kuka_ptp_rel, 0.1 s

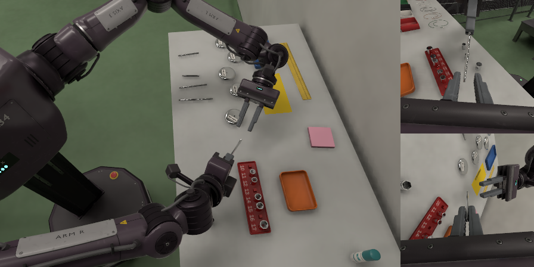R joints 108 -11 -129 60 13 35 -156, 527 302 1018, -11 84 -53, -6 53 85, 5. L joints -42 111 9 71 3 84 -113, 505 434 995, 14 -87 -48, -99 -16 0, 24. Torso joints 674. Camera 632 39 1623, -30 41 -86, 82 58 -1

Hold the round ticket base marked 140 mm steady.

R: PTP_REL {A1 1.46, A2 0.58, A3 -0.28, A4 2.31, A5 0.13, A6 -1.10, A7 -0.58}
R: GRIP(0.0)
L: PTP_REL {A1 7.57, A2 -0.36, A3 -8.05, A4 1.75, A5 -1.04, A6 -1.47, A7 -0.39}
